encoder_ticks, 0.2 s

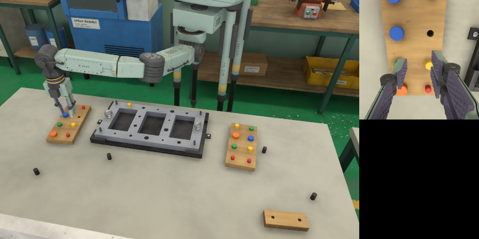R joints -6 103 86 67 79 99 95, 771 -295 88, -2 0 -100, -39 92 1, 36. Torso joints 572. Base. Camera 1337 519 806, -67 -35 -66, -47 88 1
1978,3217,3024,2810,2947,3176,3125,36,572,0,0,2048

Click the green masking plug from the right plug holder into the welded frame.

2048,3201,3049,2694,2975,3161,3178,36,572,0,0,2048
